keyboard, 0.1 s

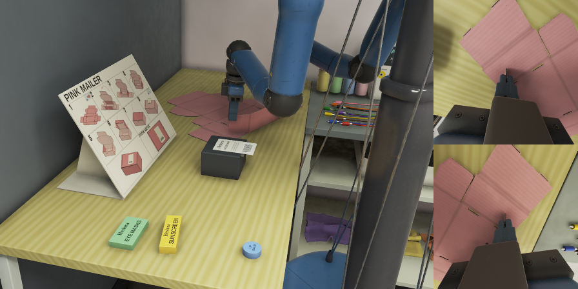R 271 555 1621, -3 100 4, 99 3 14, 2. L 73 555 1389, -4 100 3, -2 -3 100, 2. Base. Camera 617, 1 43 90, 100 -3 0

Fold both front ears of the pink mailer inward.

R> a10 r1 s6 q10 l1 x2 L> d4 r1 w11 e11 j1 x2
